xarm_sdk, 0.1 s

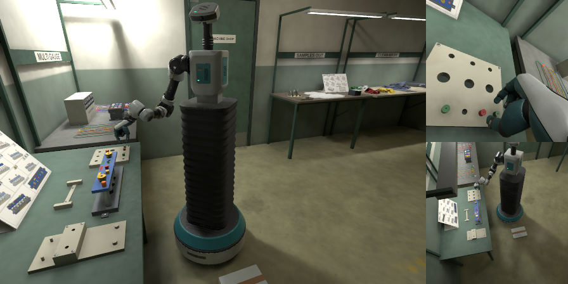R 312 -429 83, 1 0 -100, 26 -97 0, 14, tips 15 27 124, 15 68 126, 6 44 74, -10 40 66, -21 39 59. Base. Camera 1258 469 555, -87 -31 -38, -33 94 0
arm.set_servo_cartesian([312.5, -429.4, 82.6, 179.8, -0.4, 14.8])
arm.set_gripper_position(125)
arm.move_thumb(14.9, 26.5, 124.3)
arm.move_index(14.9, 67.6, 125.9)
arm.move_middle(6.4, 43.7, 74.1)
arm.move_ring(-9.6, 40.2, 66.0)
arm.move_little(-21.3, 39.1, 59.4)
base.move(0.0, 0.0, 0.0)

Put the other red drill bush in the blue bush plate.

arm.set_servo_cartesian([312.9, -428.7, 68.5, 179.8, -0.3, 14.8])
arm.set_gripper_position(119)
arm.move_thumb(15.0, 26.6, 124.3)
arm.move_index(14.8, 67.4, 125.8)
arm.move_middle(6.3, 43.1, 73.8)
arm.move_ring(-9.7, 40.3, 65.7)
arm.move_little(-20.9, 39.2, 58.9)
